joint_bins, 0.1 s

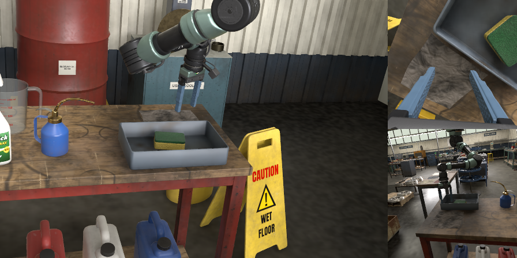R joints -52 56 97 107 -49 -92 -84, 454 -47 100, 11 3 -99, -50 87 -3, 63. Torso joints 730. Camera -1005 468 731, 85 -32 -42, -30 -95 12

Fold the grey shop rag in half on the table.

143 133 125 113 126 138 150 201 128
